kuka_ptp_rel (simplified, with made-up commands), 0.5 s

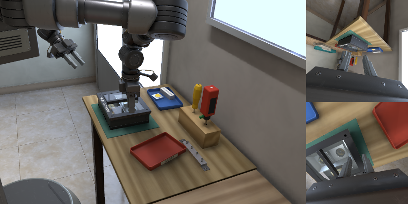R joints 91 49 -121 124 -65 -17 12, 390 -332 90, 1 -2 -100, -52 -86 1, 32. L joints 57 43 -92 130 -21 -27 65, 381 27 149, 21 -79 -57, 97 26 0, 36. Torso joints 787. Base. Camera -219 -1026 658, 63 59 -50, 71 -70 6

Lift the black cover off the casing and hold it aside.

R: PTP_REL {A1 0.25, A2 -12.58, A3 4.05, A4 -3.82, A5 -2.41, A6 4.47, A7 1.13}
L: PTP_REL {A1 0.04, A2 -0.11, A3 -0.01, A4 0.05, A5 -0.07, A6 -0.17, A7 0.10}
